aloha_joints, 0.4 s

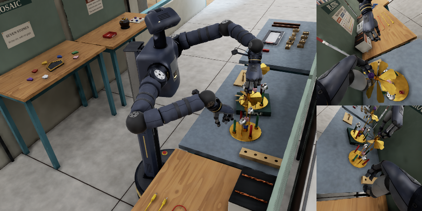R joints 52 89 -43 121 106 -63 -20, 419 -320 224, 0 0 -100, 64 77 0, 23, tips 15 27 125, 23 66 126, 6 65 125, -10 41 65, -22 39 59. L joints 107 10 -97 72 127 -59 -34, 534 -108 281, 0 0 -100, 1 100 0, 13, tips 15 -32 124, 24 -60 126, 7 -60 125, -10 -43 56, -22 -42 51. Torso joints 725. Base. Camera 503 -1385 1103, -28 76 -58, 96 27 -11
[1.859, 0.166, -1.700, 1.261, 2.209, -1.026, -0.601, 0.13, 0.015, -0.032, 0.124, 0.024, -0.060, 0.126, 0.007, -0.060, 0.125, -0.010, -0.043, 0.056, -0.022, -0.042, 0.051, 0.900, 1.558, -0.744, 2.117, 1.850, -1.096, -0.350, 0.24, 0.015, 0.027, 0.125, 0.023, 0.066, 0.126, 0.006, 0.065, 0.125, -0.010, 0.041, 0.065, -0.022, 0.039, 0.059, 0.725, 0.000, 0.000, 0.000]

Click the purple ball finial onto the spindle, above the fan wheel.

[1.845, 0.166, -1.705, 1.264, 2.200, -1.019, -0.603, 0.00, 0.018, -0.055, 0.116, 0.022, -0.046, 0.121, 0.006, -0.050, 0.121, -0.010, -0.043, 0.056, -0.022, -0.042, 0.051, 0.901, 1.552, -0.744, 2.112, 1.848, -1.100, -0.351, 0.24, 0.015, 0.027, 0.125, 0.023, 0.066, 0.126, 0.006, 0.065, 0.125, -0.010, 0.041, 0.066, -0.021, 0.039, 0.059, 0.724, 0.000, 0.000, 0.000]
